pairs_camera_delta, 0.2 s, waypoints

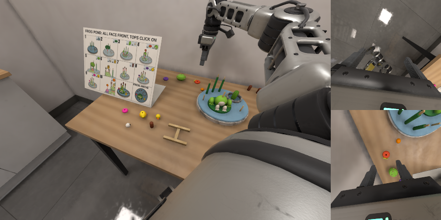R 200 -259 611, 0 69 73, -45 65 -62, 56. L -456 197 186, 0 69 73, 10 -72 68, 110. Base. Head -40 47. Camera 403, 0 -69 -73

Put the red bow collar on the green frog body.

R: position x=+1 y=+0 z=-1 | L: position x=+0 y=+0 z=-1 | base forward=+10 left=+0 turn_left=+0.0
